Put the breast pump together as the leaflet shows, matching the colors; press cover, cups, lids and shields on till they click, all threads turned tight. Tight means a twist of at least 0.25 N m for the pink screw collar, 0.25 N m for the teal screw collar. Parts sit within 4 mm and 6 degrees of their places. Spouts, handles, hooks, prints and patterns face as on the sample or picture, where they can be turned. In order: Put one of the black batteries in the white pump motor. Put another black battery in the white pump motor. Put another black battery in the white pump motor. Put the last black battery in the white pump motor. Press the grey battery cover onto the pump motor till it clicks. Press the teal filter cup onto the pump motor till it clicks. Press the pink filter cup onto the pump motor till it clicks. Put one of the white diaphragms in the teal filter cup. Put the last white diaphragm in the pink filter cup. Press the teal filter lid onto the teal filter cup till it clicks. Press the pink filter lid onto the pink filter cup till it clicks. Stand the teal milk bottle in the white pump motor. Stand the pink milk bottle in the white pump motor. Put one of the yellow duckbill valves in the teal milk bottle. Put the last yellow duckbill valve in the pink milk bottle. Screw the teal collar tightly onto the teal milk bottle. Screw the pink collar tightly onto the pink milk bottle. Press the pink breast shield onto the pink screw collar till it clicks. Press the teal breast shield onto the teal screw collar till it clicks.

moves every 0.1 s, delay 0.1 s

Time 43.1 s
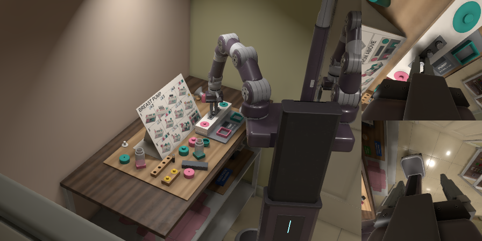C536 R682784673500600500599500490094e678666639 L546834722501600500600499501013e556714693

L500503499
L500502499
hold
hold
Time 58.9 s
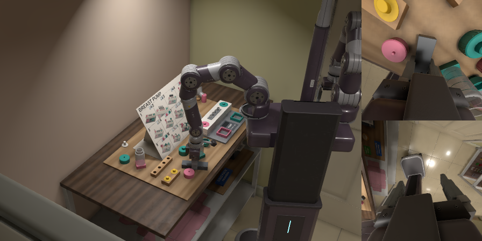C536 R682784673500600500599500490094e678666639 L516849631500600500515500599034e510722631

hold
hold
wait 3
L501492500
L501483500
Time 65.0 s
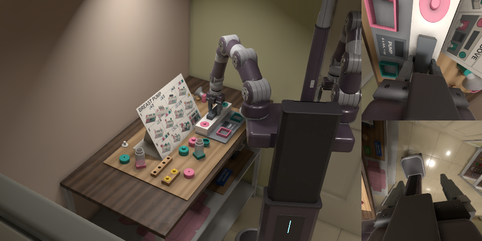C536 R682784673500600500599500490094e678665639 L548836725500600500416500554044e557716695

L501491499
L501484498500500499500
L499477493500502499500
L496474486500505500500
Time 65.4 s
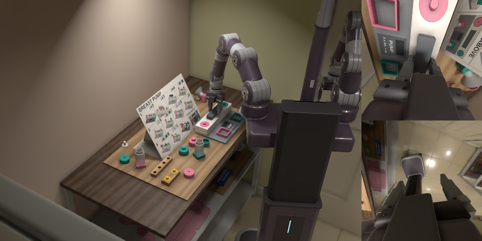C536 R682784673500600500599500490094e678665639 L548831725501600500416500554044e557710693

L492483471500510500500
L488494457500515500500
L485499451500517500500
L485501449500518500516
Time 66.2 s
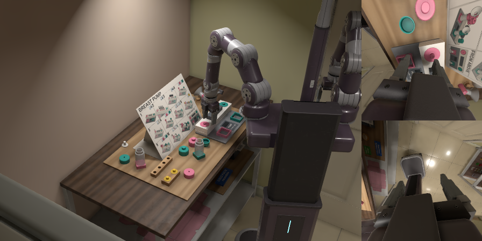C536 R682784673500600500599500490094e678665640 L536827689500600501448500585060e543702676

Re500500502 L489517460500513500500e489518469
Re500500502 L493521470500510500500e493521475
Re500499502 L496519482500506500500e495519486
Re500499502 L499514491500503500500e497514494
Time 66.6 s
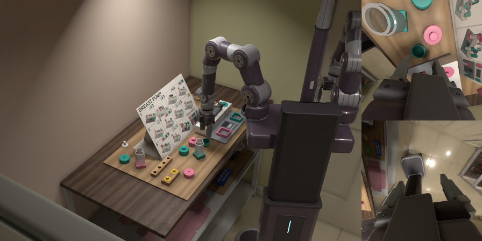C536 R682784673500600500599500490094e678665640 L532835674500600500465500594060e540710666

Re500500502 L500507497e498507498
Le498502500
hold
hold
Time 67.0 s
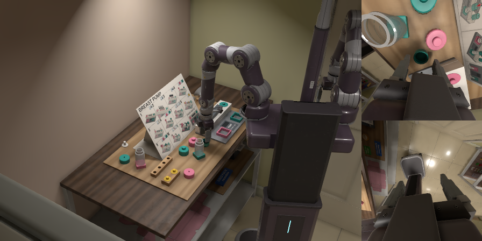C536 R682784673500600500599500490094e678665641 L531838673500600500466500594060e539712665

L502506499
L503512499
L503515500
L502516500
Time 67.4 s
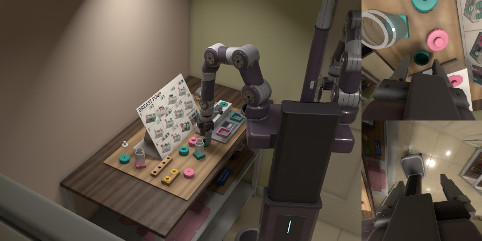C536 R682784673500600500599500490094e678665641 L532842673500600500466500594060e539716666

L501514499
L500510499
L501505499
hold
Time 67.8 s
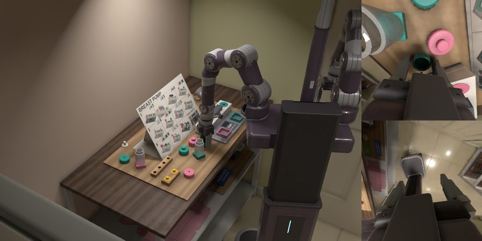C536 R682784673500600500599500490094e678665641 L532848673500600500466500594060e540721665

hold
L500499500500500500460
L500499500500500500460
L501499499500500500460
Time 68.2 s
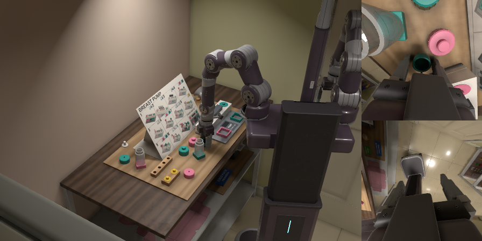C536 R682784673500600500599500490094e678665641 L532848673500600500466500594046e540721666

L501499499500500500490
L501499499500500500490
L500499499500500500490
hold
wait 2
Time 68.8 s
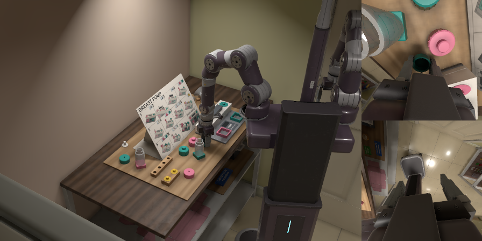C536 R682784673500600500599500490094e678665641 L532848673500600500466500594043e540721666

hold
L501493500
L501485500
L501476499
L500469498
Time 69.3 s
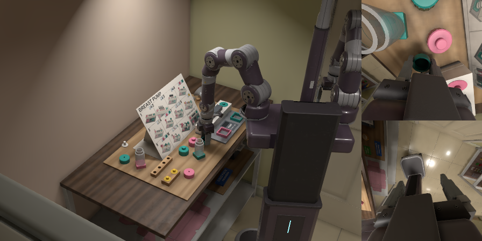C536 R682784673500600500599500490094e678665641 L532842673500600500466500594043e540715665

Re500500499 L498462495e502464493
Re500500498 L497459493e504462489
L497463493
L497469493500501499500
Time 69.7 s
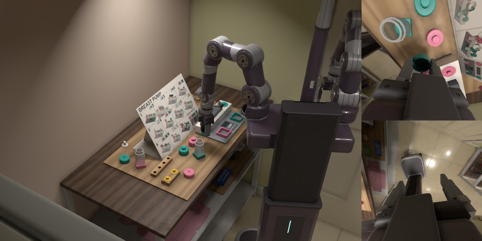C536 R682784673500600500599500490094e678665640 L531825671500600501466499594043e543700660

L497478494
L498486496
hold
L500498499
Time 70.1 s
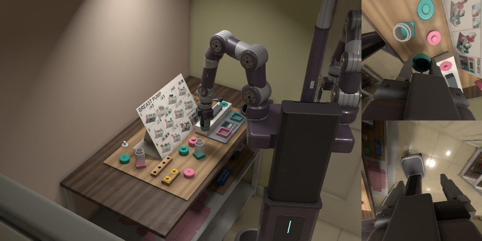C536 R682784673500600500599500490094e678665640 L530819670501600501467500594043e544694657

hold
L501499500
B501500499
B505501492
B514503478
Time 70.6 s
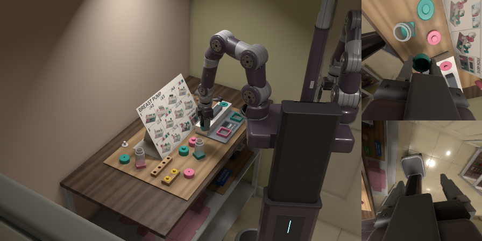C536 R683784673500600500599500490094e678665641 L530819670501600501467500594043e545694658

B524506463
B534507451
B541508441
L501500503499500501500 B545508434
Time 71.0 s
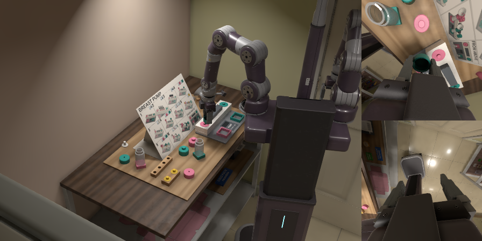C536 R689784677500600501597500477094e682665647 L538819693501600501479499598043e552694683

B547509430
B548509429
B545508433
B540507441
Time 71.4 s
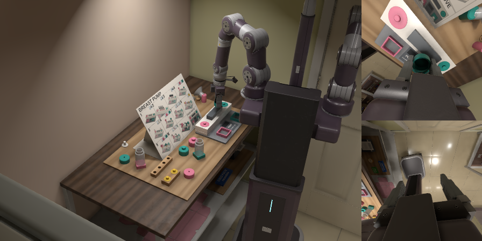C536 R702784684500600500590500457094e688665655 L558819732500600500500500600043e569694718

B533506451
B524505463
B514503478
hold
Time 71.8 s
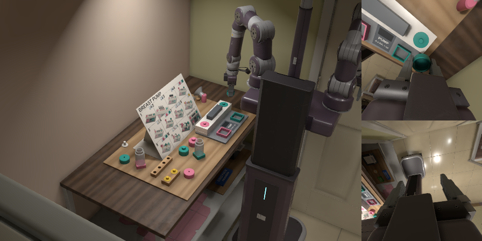C536 R712784687500600500584500445094e692665658 L575819754500600500514500599043e582694735

hold
hold
hold
hold
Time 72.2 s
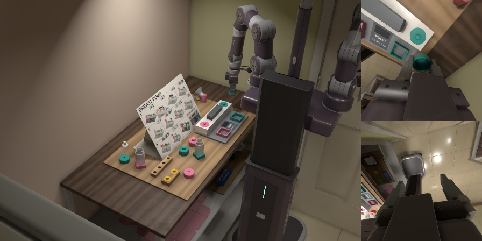C536 R711784685500600500584500445094e692665659 L575819753500600500514500599043e582694735

hold
hold
hold
hold
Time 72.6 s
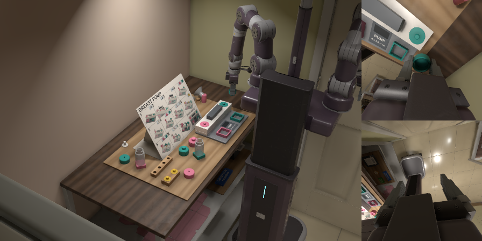C536 R712784686500600500584500445094e693665659 L575819754500600500514500599043e582694735

hold
L496502498
L490505496500501500500
L484507494
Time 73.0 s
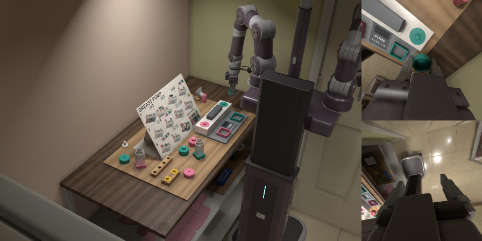C536 R712784686500600500584500445094e692665659 L574820753500600500514500599043e580695736

L480510492500501500500
L480513491500502501500
L482513492
L488511495
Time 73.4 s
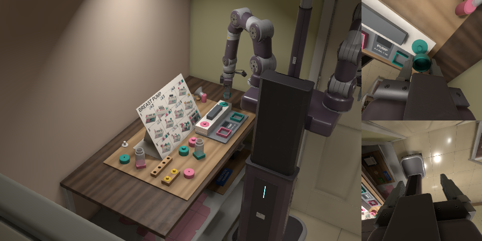C536 R712784686500600500583500445094e692665659 L566825750500600500517500599043e573700736

L495508498500501500500
L499504499
L500500499
hold
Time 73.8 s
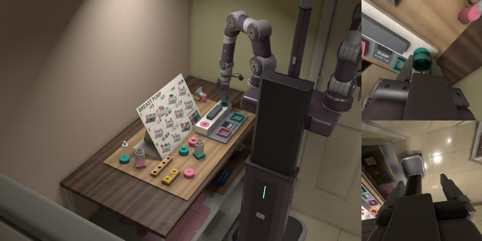C536 R712784686500600500584500445094e692665659 L563828749500600500518500598043e571702736

hold
L501502499
L501505499
L501506499
L500506500
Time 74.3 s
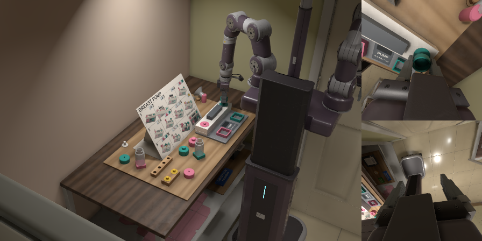C536 R712784686500600500584500445094e692665659 L563830749500600500518500598043e571704737

L500505500
L501505499
L501506499
L500507499
